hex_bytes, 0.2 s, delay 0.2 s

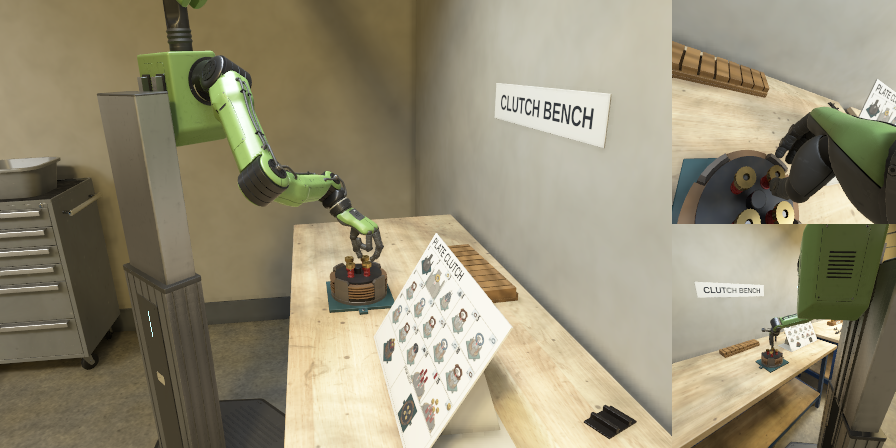R 61 512 1253, 4 100 -1, 87 -4 -50, 27, tips 15 26 124, 24 67 126, 6 68 125, -10 40 66. Base. Camera 646, -2 32 95, 100 5 0

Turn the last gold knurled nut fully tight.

8018057FF8038057F9B91800800800800800800800800800800800800800800800
